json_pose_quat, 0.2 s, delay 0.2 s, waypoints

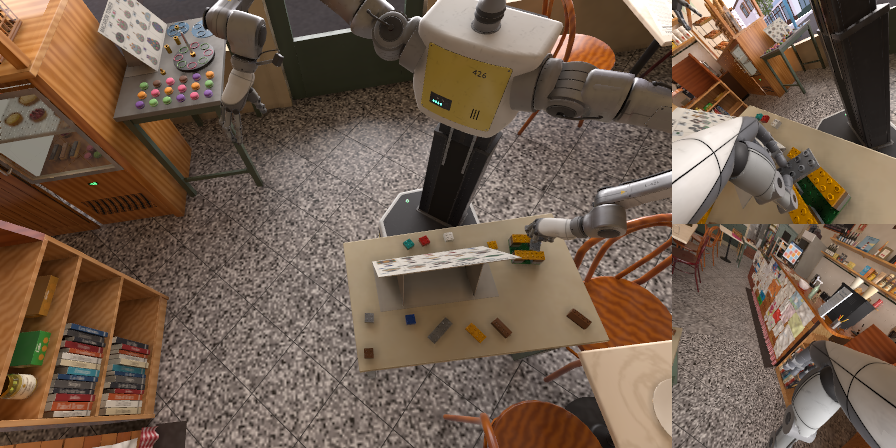R 503 -438 555, 0 0 -100, 100 0 0, 104, tips 9 -10 133, 25 112 135, 6 113 135, -11 113 131. L 150 391 125, -1 -1 -100, -28 96 -1, 6, tips 17 -36 122, 18 -66 124, 7 -49 68, -11 -47 61. Base. Camera 886 225 1268, -32 -34 -88, -58 81 -11
{"right": {"position": [0.503, -0.438, 0.555], "rotation": [0.000, -0.706, -0.708, -0.001], "gripper": 0.104, "thumb": [0.009, -0.010, 0.133], "index": [0.025, 0.112, 0.135], "middle": [0.006, 0.113, 0.135], "ring": [-0.011, 0.113, 0.131]}, "left": {"position": [0.150, 0.391, 0.125], "rotation": [0.004, 0.142, -0.990, 0.005], "gripper": 0.006, "thumb": [0.017, -0.036, 0.122], "index": [0.018, -0.066, 0.124], "middle": [0.007, -0.049, 0.068], "ring": [-0.011, -0.047, 0.061]}, "base": [0.000, 0.000, 0.000]}

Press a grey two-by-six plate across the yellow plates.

{"right": {"rotation": [0.000, -0.707, -0.707, 0.001]}, "left": {"position": [0.159, 0.380, 0.110], "rotation": [-0.001, 0.272, -0.962, 0.001], "gripper": 0.000, "thumb": [0.016, -0.044, 0.119], "index": [0.019, -0.058, 0.121], "middle": [0.007, -0.049, 0.069], "ring": [-0.011, -0.047, 0.060]}, "base": [-0.001, 0.000, 0.000]}
